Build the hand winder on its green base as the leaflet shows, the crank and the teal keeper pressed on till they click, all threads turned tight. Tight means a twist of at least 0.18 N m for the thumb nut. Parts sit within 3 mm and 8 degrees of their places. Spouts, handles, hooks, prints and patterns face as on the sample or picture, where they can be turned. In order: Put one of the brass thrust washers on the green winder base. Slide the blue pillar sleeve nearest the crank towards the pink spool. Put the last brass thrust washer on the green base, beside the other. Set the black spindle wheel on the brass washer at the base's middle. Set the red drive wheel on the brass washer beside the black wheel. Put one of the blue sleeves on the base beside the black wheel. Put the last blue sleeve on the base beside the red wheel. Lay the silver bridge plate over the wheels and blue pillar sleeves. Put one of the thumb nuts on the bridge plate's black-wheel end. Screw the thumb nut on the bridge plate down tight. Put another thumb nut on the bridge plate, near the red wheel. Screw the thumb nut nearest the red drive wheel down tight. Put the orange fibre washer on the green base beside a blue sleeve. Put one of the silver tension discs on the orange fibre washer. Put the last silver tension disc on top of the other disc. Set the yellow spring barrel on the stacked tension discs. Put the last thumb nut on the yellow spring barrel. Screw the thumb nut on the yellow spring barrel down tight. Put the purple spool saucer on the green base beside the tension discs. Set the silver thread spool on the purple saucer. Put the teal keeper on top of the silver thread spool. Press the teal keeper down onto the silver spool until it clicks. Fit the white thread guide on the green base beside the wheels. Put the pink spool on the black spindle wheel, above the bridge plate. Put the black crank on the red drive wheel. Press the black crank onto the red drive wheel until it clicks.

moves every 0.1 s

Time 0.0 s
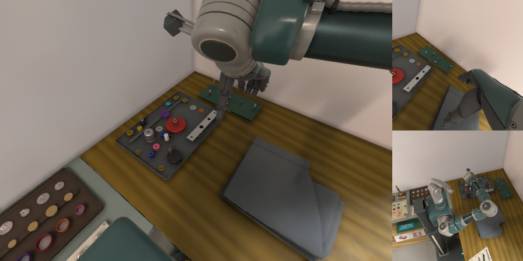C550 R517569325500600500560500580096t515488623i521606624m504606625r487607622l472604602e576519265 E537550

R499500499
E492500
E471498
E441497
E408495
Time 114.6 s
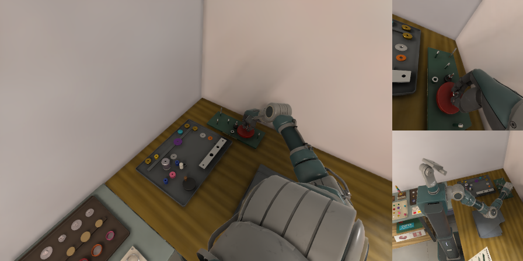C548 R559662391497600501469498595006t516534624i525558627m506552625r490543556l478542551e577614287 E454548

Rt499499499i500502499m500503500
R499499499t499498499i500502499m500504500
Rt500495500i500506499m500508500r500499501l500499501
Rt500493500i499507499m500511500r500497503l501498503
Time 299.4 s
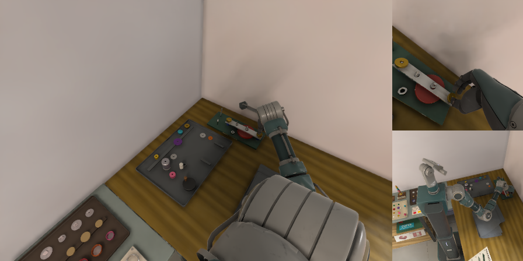C548 R571653381500600500557500582015t515532624i524561625m506561625r490540566l478540558e569623280 E454548

R499471499
R499474499l501500501
hold
R500497499
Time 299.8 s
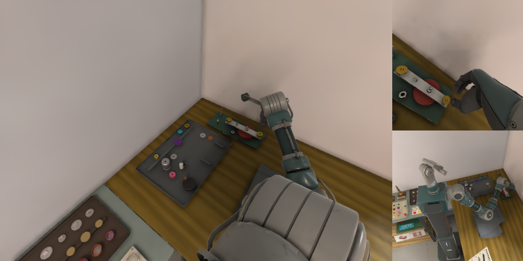C548 R571644381500600500557500582015t515532624i524561625m506561625r490540566l479539560e570621282 E454548

hold
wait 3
Rt500496501i500507502m500497498
Rt500486502i499519503m499486486
Rt500470502i497530502m499480467
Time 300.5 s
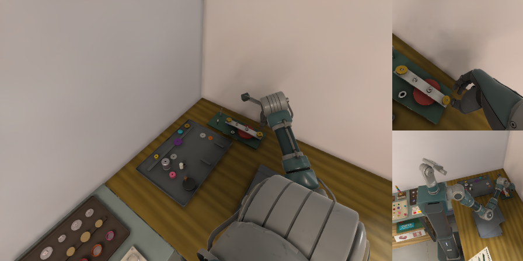C548 R571644381500600500557500582018t515530625i524565626m506560624r490540566l479539560e570621282 E454548

Rt501465499i493534498m500488459
Rt501473497i494522497m501497467
Rt500483496i494513496m501501482
Rt500491498i497506498m501500492
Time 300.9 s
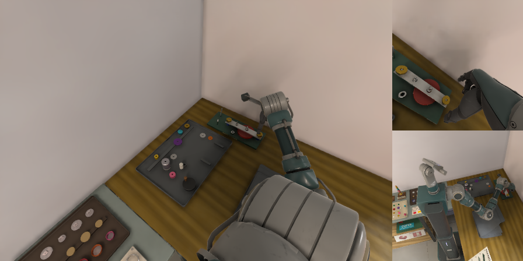C548 R571644381500600500557500582062t516495625i518600626m506544580r490540566l479539560e570621282 E454548

Ri498505498
hold
hold
R485499499500495500500t500502501i500498501
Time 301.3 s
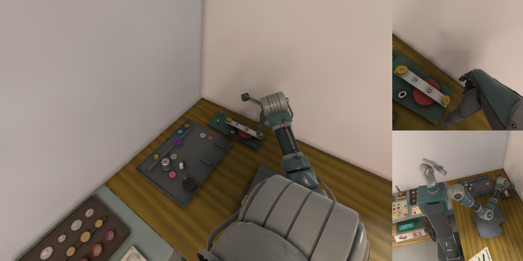C548 R571644381500600500557500582070t515488623i515603625m506544575r490540566l479539560e570621282 E454548

R469499500500490500500t500507501i500493501
R455499501500486500500t500511501i500488500
R449499501500483500500t500514501i500488498e497499507
R446499501500482500500i500490492
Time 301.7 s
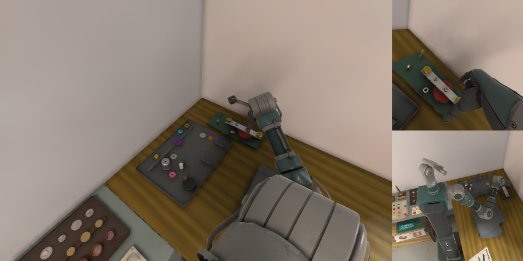C548 R555644382500600500540500592054t515498625i515591625m506544575r490540566l479539560e569622284 E454548

R447500501500482500500i500489484
R447501501500482500500t500501497i501489484
R448502501500482500500t500504494i501490490
R454504501500484500500t500509486i501491497
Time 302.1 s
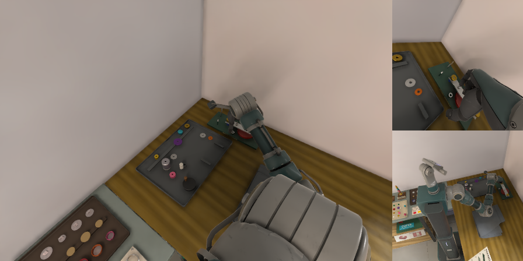C548 R532645383501600500515500599040t516505623i516577608m506544575r490540566l479539560e566621289 E454548

R460507501500487501500t500511484i500496500
R468510500500490501500t500510487i500496500
R476512499500492500500t501509493
R483513499501494500500t499498502i500497499m500500499l500500499
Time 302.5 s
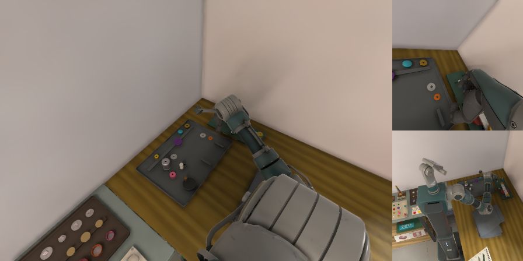C548 R518649383501600500499500600024t516518607i517571608m506544575r490540566l479539560e562622292 E454548

R488514499500495501500t500499500i501497499m500500497r500501498l500500498
R492515499500497501500t500503499i500501500m499500500r500500501l500499500
R496517500t501504497i500501500m500500501r500500501l500500501
R498524499l500500501
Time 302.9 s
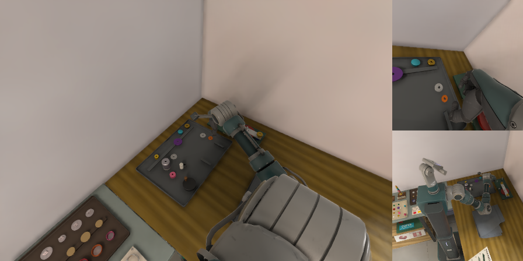C548 R515656384500600500494500600021t516521607i517570607m506544574r490540566l479539559e560624291 E454548

R499529499i500499500
R500527499t500502500i500498500m500500498r500500498l500500498
R501519499t500501500i500499500m499500500r499500500l501500500
R500510498t500502500i500501500
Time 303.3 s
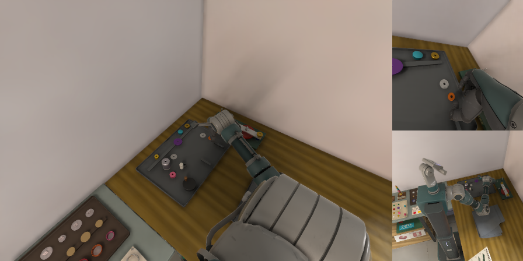C548 R514667384500600500494500600019t517522606i517569607m506544573r490540565l479539559e558626288 E454548

Rm500500501r500500501l500500501
R500499499
hold
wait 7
R501499498
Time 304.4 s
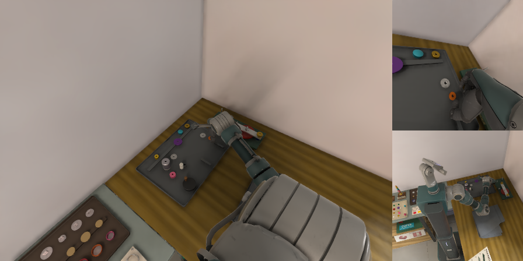C548 R514667384500600500494500600018t517524606i517570607m506544574r490540566l478539560e558626288 E454548

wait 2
R500499499
hold
R500500499
R499504498
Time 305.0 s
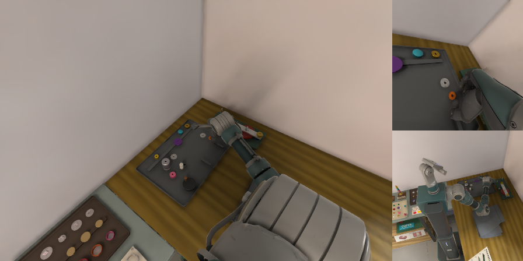C548 R515668384500600500494500600018t517524606i517570607m506544574r490540566l478539560e558626288 E454548

R498509497
R498511497
R499509498
R500507499
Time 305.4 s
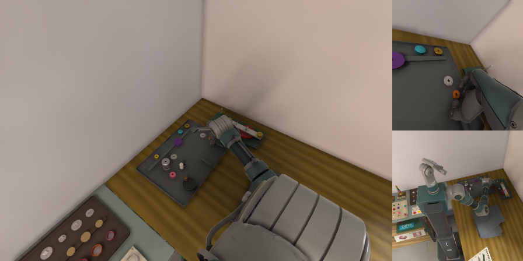C548 R514672383500600500494500600018t517524606i517570607m506544574r490540566l478539560e557627287 E454548

R500505499
R500503499
hold
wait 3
R500501498
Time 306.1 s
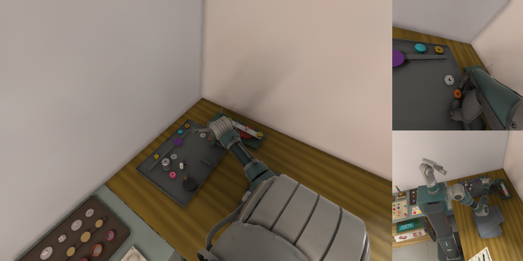C548 R514673383500600500494500600018t517524606i517570607m506544574r490540566l478539560e557627287 E454548

R500502498
hold
R500502499500500499500
hold
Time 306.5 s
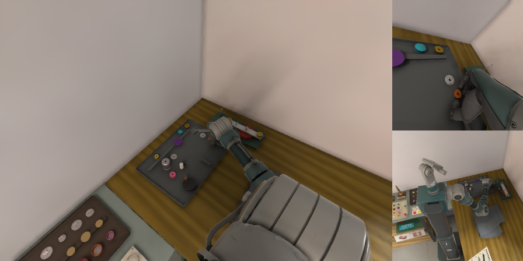C548 R514674384500600500494500600018t517524606i517570607m506544574r490540566l478539560e557628287 E454548

hold
Ri499500501
hold
Rt501500501
Ri500501501
hold
R500501498
Rt501503500i500498501
Rt501505500i500496500
Ri500495500
hold
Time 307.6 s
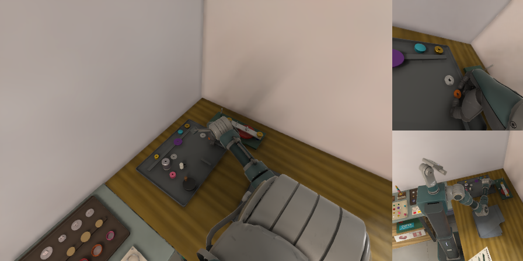C548 R514673383500600500494500600014t518527606i517567607m506544574r490540566l478539560e557628287 E454548

Rt500502500i501495500
Ri501495500
Rt500502500
Rt500503500i500496500
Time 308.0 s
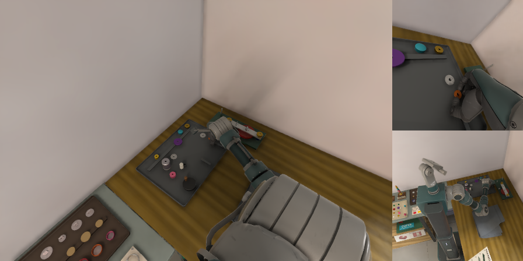C548 R514673383500600500494500600009t517528606i518562607m506544574r490540566l478539560e557628287 E454548

Rt500504500i500496500
Rt500500499i499500500
Rt500502499i500498499m500500499r500500499l500500499
Rt501503498i501497498m500500497r500500497l501500497
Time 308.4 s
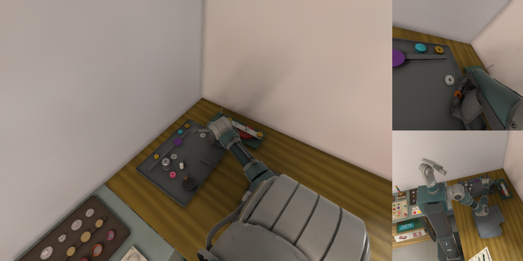C548 R514673383500600500494500600008t517529606i518561607m506544574r490540566l478539560e557628287 E454548

hold
Rt500503499m500500497r500500497
Ri500496499m500500497r500500497l501500497
hold
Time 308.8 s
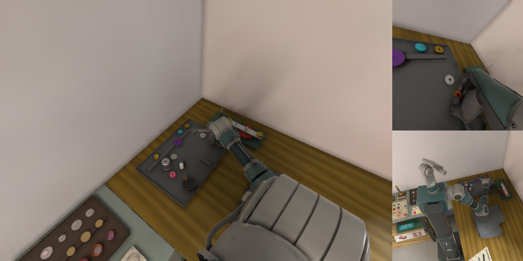C548 R514674383500600500494500600007t518531606i518562607m506544570r490540562l479539556e557628287 E454548

Rm500500497r500500497
R501500499t500503498i501494498m500500497l500501498
R501494499t500507497i502491496m500500497r500501498
R500486499t500510496i502489495m500500497r500501498
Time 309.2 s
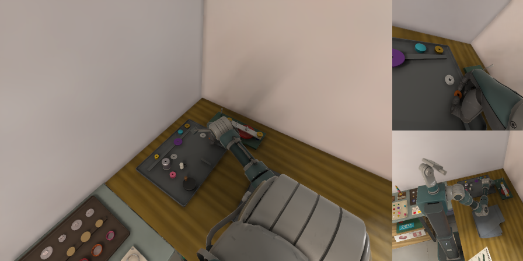C548 R514673383501600500494500600007t518531606i518562608m506544566r490540560l479540553e557627287 E454548

R499472499l500501498e509493507
R500460499500499500500t500511495i502487493m500501498r499501498
R503451504500497500500m500501498
R506450511500494500500l500501499
